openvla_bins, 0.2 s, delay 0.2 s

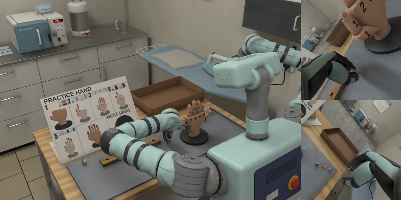R 388 -121 1437, 3 87 49, -61 -37 70, 28, tips 13 19 104, 18 60 105, 3 60 105. L 80 185 1376, 3 87 49, 18 48 -86, 12, tips 13 -27 104, 18 -52 105, 3 -51 105. Base. Camera 881, -3 -87 -49

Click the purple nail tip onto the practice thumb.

128 128 128 128 128 128 90 128 128 128 128 128 128 128 128 128 141 94 115 127 100 112 0 129 126 127 128 130 127 128 129 128 128 128 128
